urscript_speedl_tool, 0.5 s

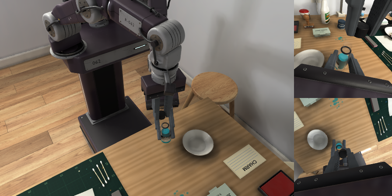R 44 550 487, 0 100 0, -94 0 -34, 23. L 62 651 478, 10 50 -86, -99 8 -6, 33. Camera 727, 0 71 71, 100 0 0

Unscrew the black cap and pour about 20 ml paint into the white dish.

speedl(in_tool([0.001, -0.001, -0.013, 0.00, 0.00, 0.00]), a=5) # right
rq_move(254) # right
speedl(in_tool([-0.013, -0.116, 0.008, 0.16, -0.05, 0.62]), a=5) # left
rq_move(202) # left
